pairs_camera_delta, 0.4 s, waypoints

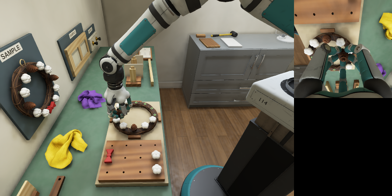R -125 70 720, 1 79 62, -57 -51 65, 24, tips 0 -20 146, 19 -6 146, 11 16 146, -12 16 146, -19 -6 146. Base. Camera 649, -1 -78 -62

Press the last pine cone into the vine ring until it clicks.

position x=+49 y=-95 z=+123 rotation rx=+0.2 ry=+0.1 rz=-0.1 grip=-15 thumb thumb_x=+0 thumb_y=+18 thumb_z=-10 index index_x=-24 index_y=+8 index_z=-16 middle middle_x=-15 middle_y=-22 middle_z=-16 ring ring_x=+16 ring_y=-19 ring_z=-15 little little_x=+22 little_y=+7 little_z=-14 | base forward=+0 left=+0 turn_left=+0.0
